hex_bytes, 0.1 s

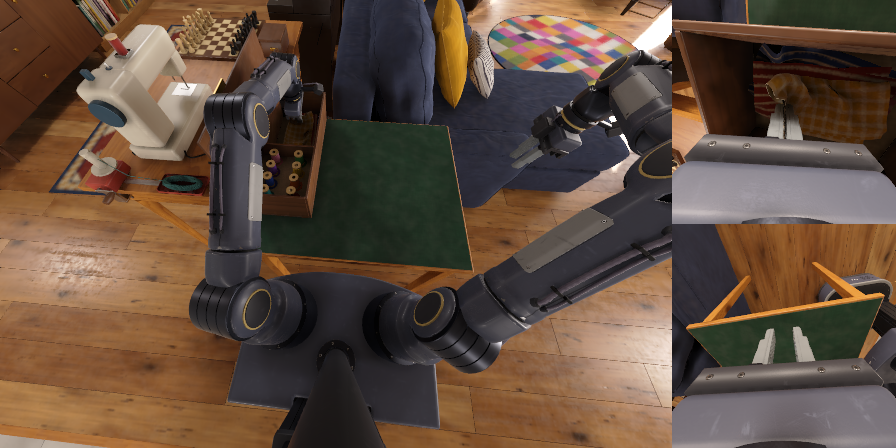R 492 472 422, -20 98 4, -17 0 -98, 26. L -136 584 717, 3 96 29, -8 29 -95, 2. Base. Head 6 64. Camera 655, 0 90 43, 100 0 0

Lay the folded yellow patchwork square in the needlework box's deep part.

800800800800800800C418057ED835800800800F8D800800800800800
